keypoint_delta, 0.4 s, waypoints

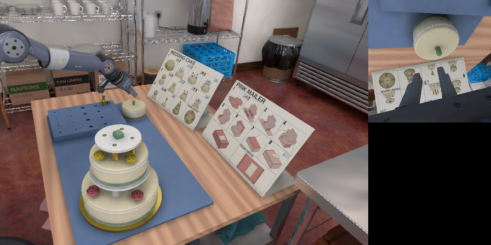R -193 579 1137, 40 77 49, -77 0 64, 31. Base. Camera 1502, 5 53 84, 100 -9 0

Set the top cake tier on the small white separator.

R496539542502497501502498501 B500500500
